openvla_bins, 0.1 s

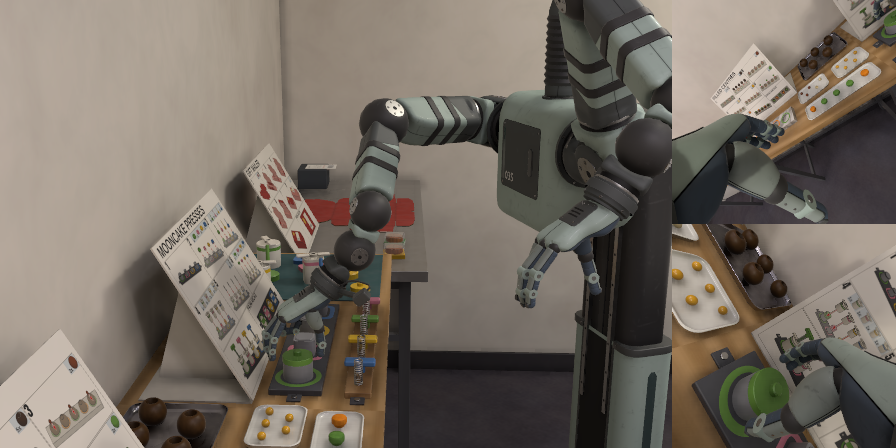R -68 218 1395, -4 96 26, -98 1 -18, 71, tips 13 -3 104, 20 80 105, 5 81 105, -8 33 55. L 276 83 1012, 2 96 27, 97 -8 23, 81, tips 13 10 103, 18 -89 104, 3 -89 105, -11 -90 102. Base. Camera 625, -2 -96 -26

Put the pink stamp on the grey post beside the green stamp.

128 119 133 128 128 128 195 128 131 128 128 126 128 128 126 128 128 128 128 128 128 128 128 128 128 255 128 128 128 128 128 128 128 128 128 128 128 128 128 128 128
